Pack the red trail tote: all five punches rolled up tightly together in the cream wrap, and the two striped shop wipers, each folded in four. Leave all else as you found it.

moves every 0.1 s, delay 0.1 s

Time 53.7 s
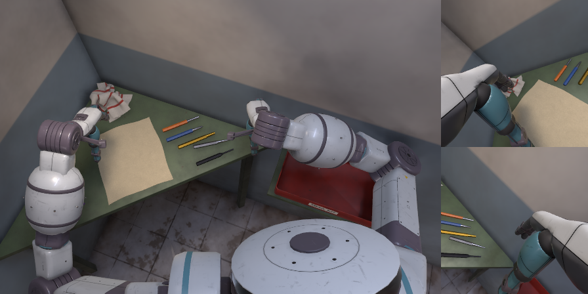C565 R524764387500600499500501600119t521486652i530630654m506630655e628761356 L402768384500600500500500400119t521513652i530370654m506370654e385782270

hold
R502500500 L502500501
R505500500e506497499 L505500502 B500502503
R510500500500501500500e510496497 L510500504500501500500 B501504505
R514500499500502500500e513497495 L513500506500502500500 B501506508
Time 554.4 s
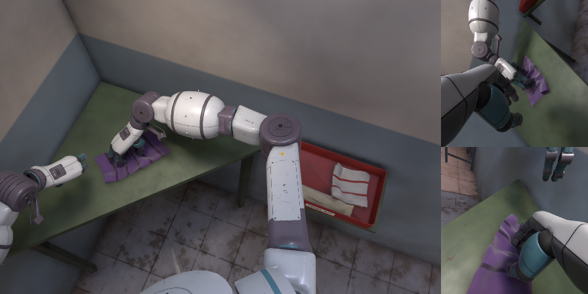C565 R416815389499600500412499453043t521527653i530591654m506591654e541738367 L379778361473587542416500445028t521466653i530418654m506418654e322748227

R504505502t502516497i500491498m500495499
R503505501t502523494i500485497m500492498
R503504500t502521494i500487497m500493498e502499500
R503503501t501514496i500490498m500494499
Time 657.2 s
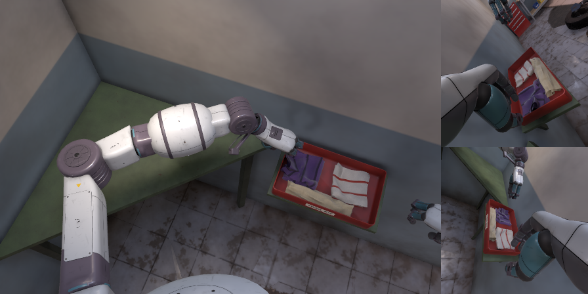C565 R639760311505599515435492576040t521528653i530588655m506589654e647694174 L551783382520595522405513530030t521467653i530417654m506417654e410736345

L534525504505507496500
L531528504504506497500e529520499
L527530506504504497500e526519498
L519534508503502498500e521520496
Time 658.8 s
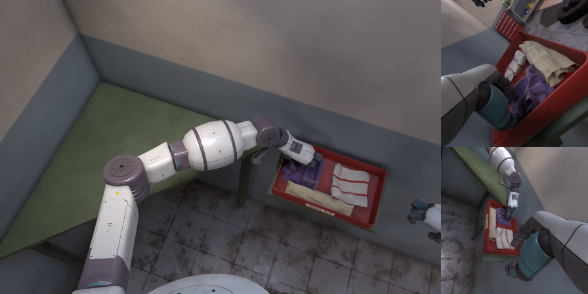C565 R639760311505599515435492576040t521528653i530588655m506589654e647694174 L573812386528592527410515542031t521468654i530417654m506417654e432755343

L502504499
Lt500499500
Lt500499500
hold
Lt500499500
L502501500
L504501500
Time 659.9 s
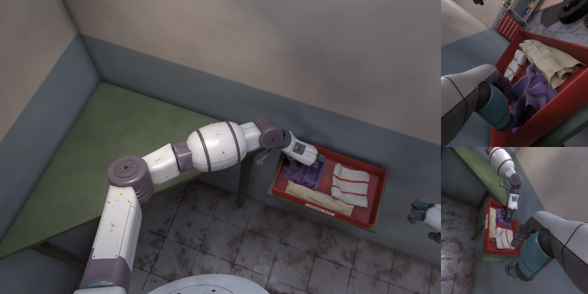C565 R639760311505599515435492576040t521528653i530588655m506589654e647694174 L576813386528592527410515542030t521467653i530417654m506417654e435756342

L509501500
L508501500t502500500
L507501500t502501500
L505501500
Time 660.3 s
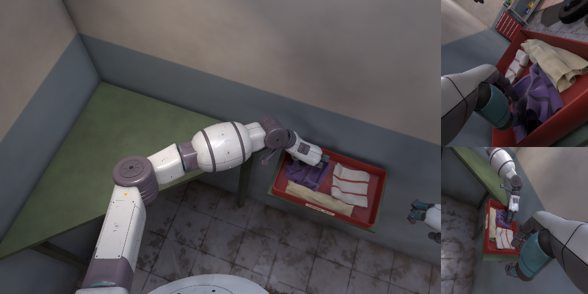C565 R639760311505599515435492576040t521528653i530588655m506589654e647694174 L580813386528592527410515542029t521466654i530417654m506417654e439756342

L503501500
hold
hold
L499494499e498494503
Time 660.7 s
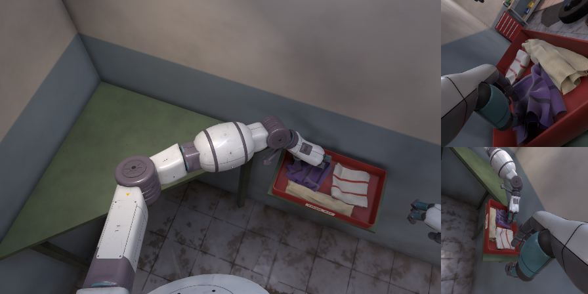C565 R639760311505599515435492576040t521528653i530588655m506589654e647694174 L581813385528592527410515542030t521467654i530417654m506417654e440756342

L498486498t501500499e495489504
L492477497500500501500e489483506
L486472496501499503500t499500500
L482470495501499504500
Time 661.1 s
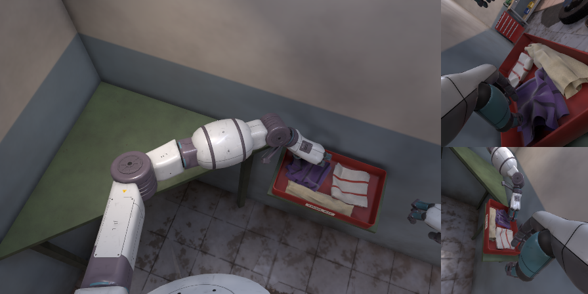C565 R640760311505599515435492576040t521528653i530588655m506589654e647694174 L579806384527592527410514541030t522467653i530417654m506417654e438752344

L481471495501499504500
L484477496501499503500
L489483497501499502500
L494491498
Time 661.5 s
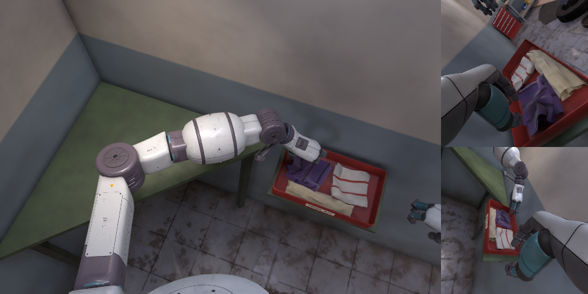C565 R639760311505599515435492576040t521528653i530588655m506589654e647694174 L571795383522593530409509540030t522467653i530417654m506417654e429742347

hold
hold
hold
L499501499499500501500t500499500
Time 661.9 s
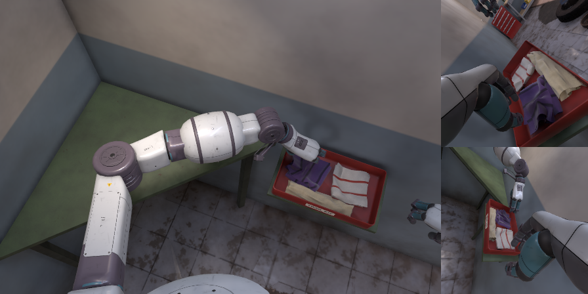C565 R640760311505599515435492576040t521528653i530588655m506589654e647694174 L571794382522593530409508540030t522467653i530417654m506417654e429742347

L497502497499500502500t500494499i500502500m500501500
L495503494498499503500t500498500i500501500e498494501
L494504492497499503500t500496500i500504500m500504500e497493501
L493504492497499503500t500497500i500504500m500507500e497495501
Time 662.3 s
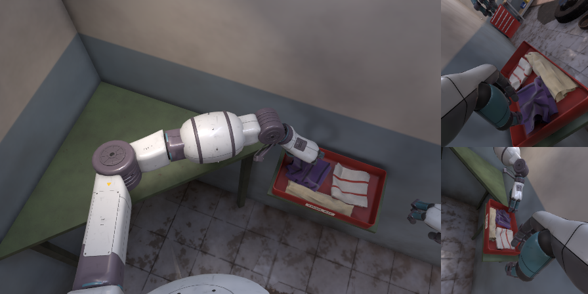C565 R640760311505599515435492576040t521528653i530588655m506589654e647694174 L569795380519594528408506539025t522464653i530418654m506418654e428741347

L493505492497499504500t500496500i500504500m500505500
L494506492497499504500t500496500i500504500m500505500
L495506492497500504500t500496500i500504500m500505500
L497508492497500504500t500496500i500504500m500505500
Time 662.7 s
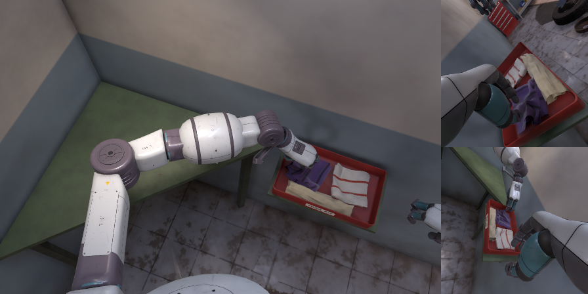C565 R639760311505599515435492576040t521528653i530588655m506589654e647694174 L566797377514596525407503538014t522459653i530424654m506425654e427739347

L499508493498499503500t499496500i500505500m500504500
L499507494498499503500t500498499i500502499m500501499
L499506495t501490497i500506498m500503499
L500503498499500501500t500501500i500499500m500499500
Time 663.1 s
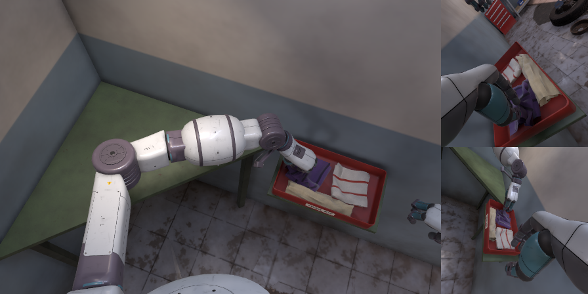C565 R640760311505599515435492576040t521528653i530588655m506589654e647694174 L565800374509597522407500537005t522455653i529429654m506429654e428739347

L500502499t500495499i500503500m500501500
Lt501490497i500507498m500503499
Lt502484494i500510496m500506498
Lt499506502i500497501m500499501
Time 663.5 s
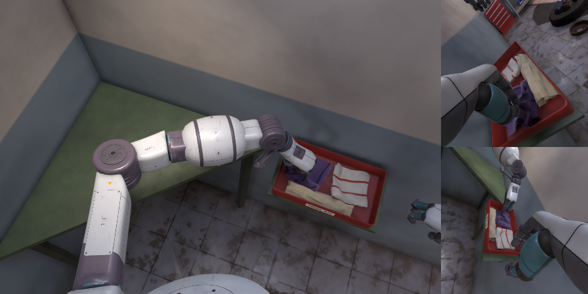C565 R639760311505599515435492576040t521528653i530588655m506589654e647694174 L565801374509597521407500537000t522447651i530433653m506432653e429740347

L500502501
L500504501
L500506501
L500508502
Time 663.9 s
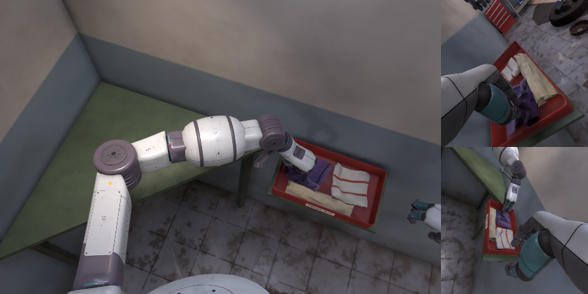C565 R639760311505599515435492576040t521528653i530588655m506589654e647694174 L565802374509597521407500537003t521454653i530430654m506430654e429740347

L500509502
L500509503
L502507504
L503507505
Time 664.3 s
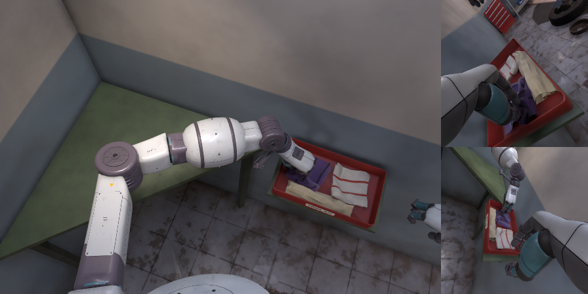C565 R639760311505599515435492576040t521528653i530588655m506589654e647694174 L565806375509597521407500537004t521454653i530430654m506430654e429742347

L505507505
L505507505
L505507504
L504506504
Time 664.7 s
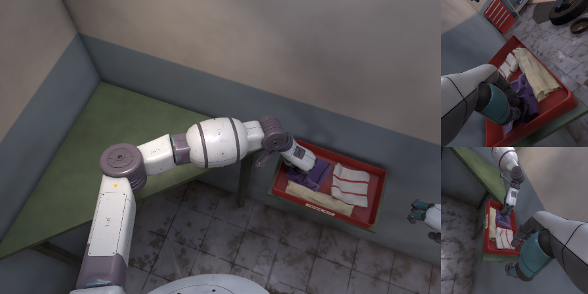C565 R640760311505599515435492576040t521528653i530588655m506589654e647694174 L567808377509597521407500537004t521454653i530430654m506430654e432744346

L504505504
L503503503e505498501
L502502501
hold
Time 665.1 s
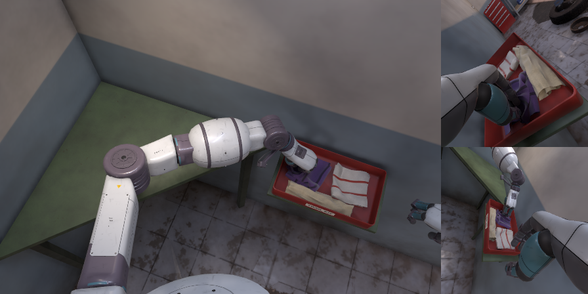C565 R639760311505599515435492576040t521528653i530588655m506589654e647694174 L569810378509597521407500537004t521454653i530430654m506430654e434745346

hold
hold
L500493500
L500486501
L497477501
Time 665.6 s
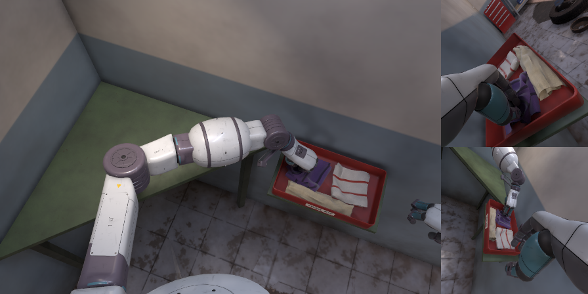C565 R639760311505599515435492576040t521528653i530588655m506589654e647694174 L569809378509597521407500537004t521454653i530430654m506430654e434744346

L492474501
L486471503e485483503
L481473504500500500500e482482503
L480474504501500500500
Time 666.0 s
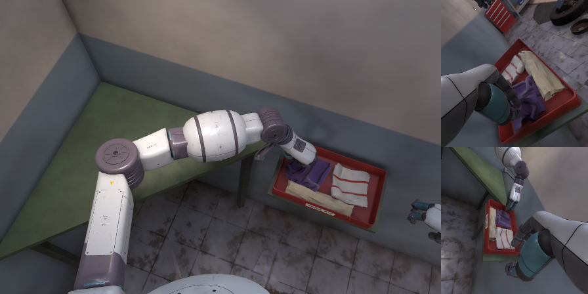C565 R640760311505599515435492576040t521528653i530588655m506589654e647694174 L565798379509597522407500537004t521454653i530430654m506430654e431739347

L480475504
L484479503
L488485502
L495492501
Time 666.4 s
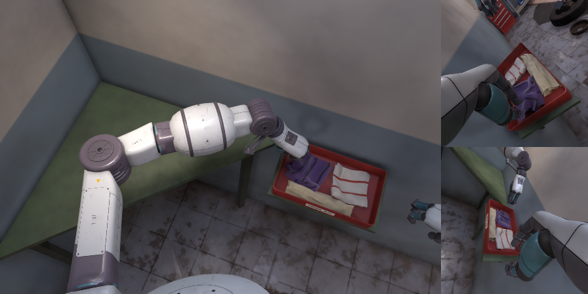C565 R639760311505599515435492576040t521528653i530588655m506589654e647694174 L557788381509597523407500537004t521454653i530430654m506430654e422733348

hold
L500501500
hold
L498499500t500502500i500498500m500497500
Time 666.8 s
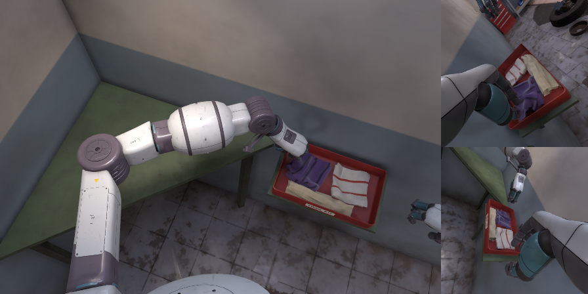C565 R640760311505599515435492576040t521528653i530588655m506589654e647694174 L556787381509597522407500537004t521454653i530430654m506430654e421733348

L492495500500499500500
L484489500500498499500m500498500
L474482499500497499500t500505500i500496500m500496500e472489497
L467476498500497499500t500502500i500498500m500498500e465486495
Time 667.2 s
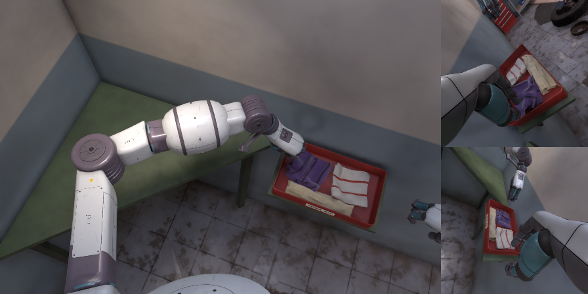C565 R640760311505599515435492576040t521528653i530588655m506589654e647694174 L552784381509597523406500535008t521456653i530428654m506427654e418732347

L463473498499497499500t500505500i500495500m500496500e463485493
L463473498499496499500t501502500i500498500m500498500
L463474499499496500500t501505500i500495500m500495500
L463474499499496500500t500502500i500498500m500498500
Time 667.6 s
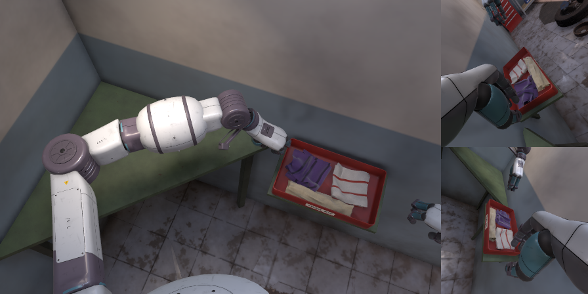C565 R639760311505599515435491576040t521528653i530588655m506589654e647694174 L537773380509597523405502530017t521461653i530423654m506423654e403726345

L463474499499496499500t500505500i500496500m500496500e467487489
L463473499499496499500t500502500i500498500m500498500e465486487
L463474498499496500500t500505500i500495500m500495500e467487486
L464474498499497500500t500502500i500498500m500498500e470488486
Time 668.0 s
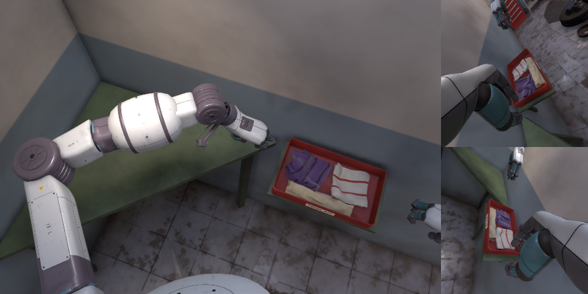C565 R639760311505599515435492576040t521528653i530588655m506589654e647694174 L521762379509597523403503525026t521465653i530419654m506419654e388721340

L471479499499497500500t500505500i500496500m500496500e476490488
L479486500t500507500i500494500m500494500e483494491
L490492500499499500500t500510500i500490500m500491500e491496495
Lt500510500i500489500m500489500
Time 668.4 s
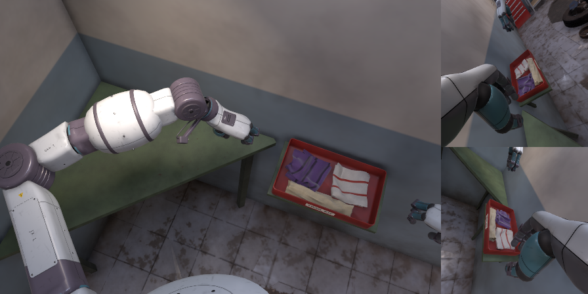C565 R639760311505599515435492576040t521528653i530588655m506589654e647694174 L510754379509597523402504521039t521472653i530413654m506412654e377717334

L500500500t500509500i500491500m500491500
hold
hold
hold
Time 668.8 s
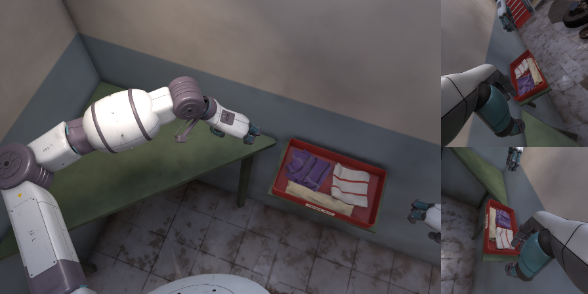C565 R640760311505599515435492576040t521528653i530588655m506589654e647694174 L510754379509597522402504521059t521482653i530402654m506402654e377717334

hold
hold
hold
hold
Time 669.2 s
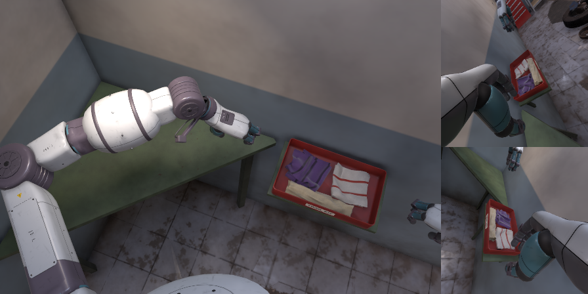C565 R639760311505599515435492576040t521528653i530588655m506589654e647694174 L510754379509597522402504521060t521482653i530402654m506402654e377717334

hold
hold
hold
hold
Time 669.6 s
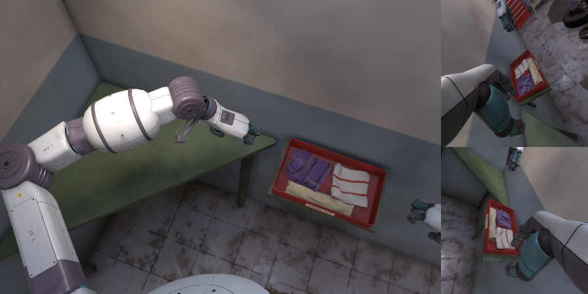C565 R640760311505599515435492576040t521528653i530588655m506589654e647694174 L510754379509597522402504521060t521482653i530402654m506402654e377717334

done
